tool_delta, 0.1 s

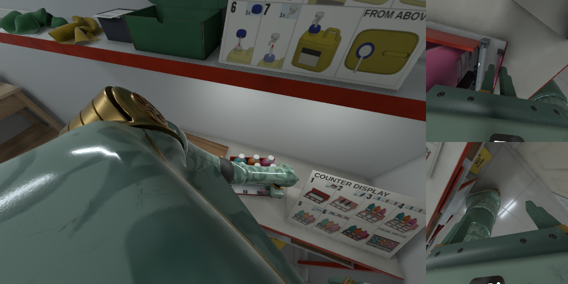R 399 604 -113, 0 100 0, 55 0 -84, 110. L 286 734 259, -1 100 4, -6 4 -100, 12. Base. Head 57 51. Camera 791, 0 78 62, 100 0 0

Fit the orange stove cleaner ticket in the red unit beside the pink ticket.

R500500500 L498500488 B500500500 E500500
